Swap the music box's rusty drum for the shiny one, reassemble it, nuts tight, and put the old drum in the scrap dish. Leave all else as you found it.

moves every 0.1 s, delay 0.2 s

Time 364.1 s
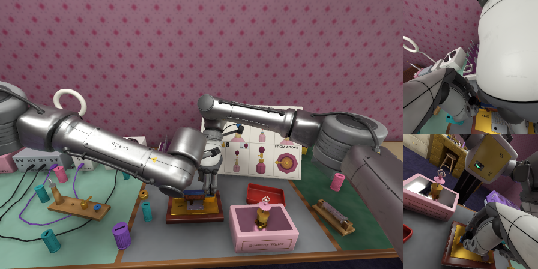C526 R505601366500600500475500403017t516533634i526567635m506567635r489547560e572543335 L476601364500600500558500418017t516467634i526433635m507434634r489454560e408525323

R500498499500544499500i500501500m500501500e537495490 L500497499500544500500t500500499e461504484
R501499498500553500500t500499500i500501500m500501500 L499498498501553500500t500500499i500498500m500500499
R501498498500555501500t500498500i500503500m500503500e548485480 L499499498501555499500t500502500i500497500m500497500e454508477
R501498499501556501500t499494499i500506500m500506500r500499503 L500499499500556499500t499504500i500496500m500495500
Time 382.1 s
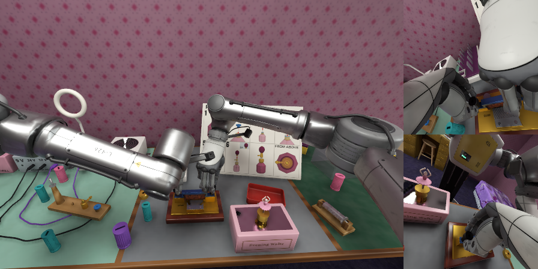C526 R505600366499600500461500408018t516533634i526567635m507566635r488546560e577544334 L476600364501600500546499411017t516468634i526434635m507435635r489453560e403526321

Rt499513496i499495498m500496498 Lt500486497
Rt499511497 Lt500488497i499504499m500505498
R500499499501502499500t500504499i500498499m500498499 L501498500500503500500t500495499i500502500m500502499
R500498498500506500500t500499500i500500501m500499500 L501498500500507500500t500500499i500500499m500499500
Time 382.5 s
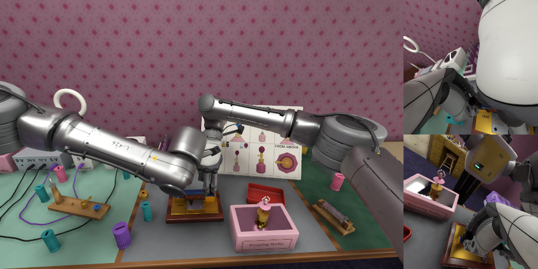C526 R505600366499600500475499403018t516533634i526567635m507566635r488546560e572544335 L476600364500600500558500419017t516468634i526434635m507434635r489453560e408525323

R501497499500522500500m500501500e517495496 L500498500500522500500t500501500i500499500
R501498499500541500500i500501500 L500498499500541500500e465504486
R501498499501552500500t500500499i500501499m500502500 L500498498500552500500t500500499i500498500m500499500
R501499499501555500500t500498500i500502499m500502500 L499499498500555500500t500501500i500497500m500498500e455509478
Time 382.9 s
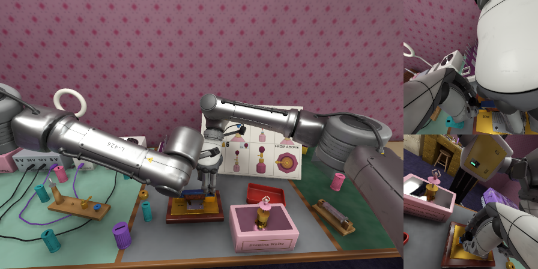C526 R505600366500600500462500408021t515531634i526567636m507567635r488546560e576543334 L477600365500600500546500411020t515470634i526433635m507433635r489453560e404525321

R501499499500556501500t499495500i500506500m500506500r500499502 L499499499500556500500t499505500i500495500m500493500r500501502
R501498499500555501500i500506500r500499506e537473477 L499499499500556500500i500495500m500493499r500502506e469501479
R501499499501550501500t500498500 L499499499500550499500t500502500m500495500r500503507
R500498499501543501500r501499506e513463482 L498499500500543499500r500502507e496482490
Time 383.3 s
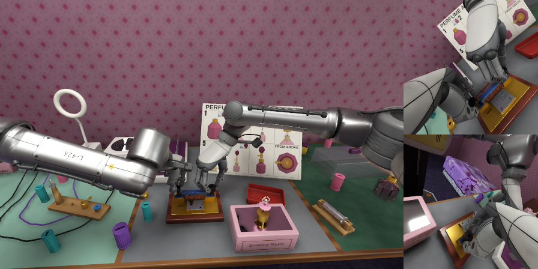C526 R505600366502600500408501460025t515529634i526570635m507571635r488546560e595537327 L477600364499600500472499404025t515471634i526429635m507430635r489453561e387527313

R500499499501539502500r501499505e501458485 L498499501500539499500i500499501r500501505
R501499499501536501500r501499505 L499498501500536499500
R501499497501534501500r500499503e504493494 L501498500500534499500r500500502e504511508
R499499497501533501500e513525502 L501498500500533500500e497538512
